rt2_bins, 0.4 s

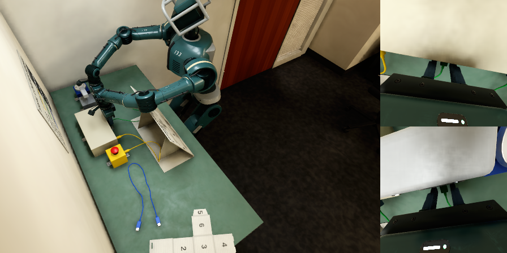R 603 -79 49, 12 4 -99, 26 -97 -1, 31. L 547 116 46, 1 -1 -100, 25 -97 1, 31. Base. Camera 427 1046 1089, -24 -57 -79, -95 32 6

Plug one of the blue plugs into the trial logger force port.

0 127 128 144 128 128 132 184 128 128 143 128 128 134 184 128 128 128
